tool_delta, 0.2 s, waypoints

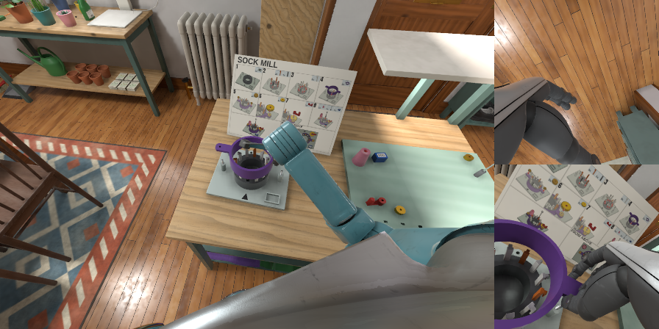R 95 508 389, -6 100 4, 44 -1 90, 6, tips 16 34 124, 24 70 125, 6 40 110. L -248 786 -493, 15 25 -96, 18 -96 -22, 96, tips 15 12 123, 21 -106 124, 4 -106 125. Base. Head -21 54. Camera 1426, 0 81 59, 100 0 0

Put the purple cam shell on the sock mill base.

R500500502500500500494t504521491i497482495m499503503 L500501500499500499500 B500500500
